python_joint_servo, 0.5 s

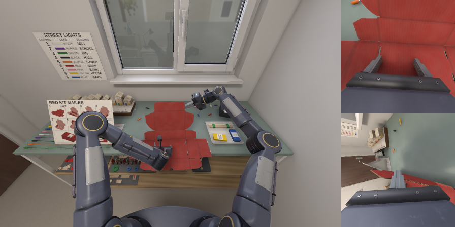R joints 28 68 82 53 -41 72 24, 664 -102 958, 20 80 -57, 1 -58 -81, 0. L joints 4 56 36 125 -132 67 125, 487 50 758, 75 0 -66, 0 -100 0, 90. Torso joints 388. Base. Head 0 40. Camera 57 -1 1412, 76 0 -65, 0 -100 0
right.servo_j([0.496, 1.187, 1.430, 0.922, -0.724, 1.257, 0.427])
right.gripper.move(0.000)
left.servo_j([0.072, 0.974, 0.620, 2.180, -2.298, 1.174, 2.188])
left.gripper.move(0.090)
torso.move(0.388)
base.move(0.000, 0.000, 0.000)
head.move(-0.001, 0.700)

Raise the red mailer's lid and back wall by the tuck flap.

right.servo_j([0.699, 1.039, 1.498, 1.335, -0.668, 1.174, 0.618])
right.gripper.move(0.001)
left.servo_j([0.078, 0.987, 0.610, 2.168, -2.283, 1.154, 2.174])
torso.move(0.387)
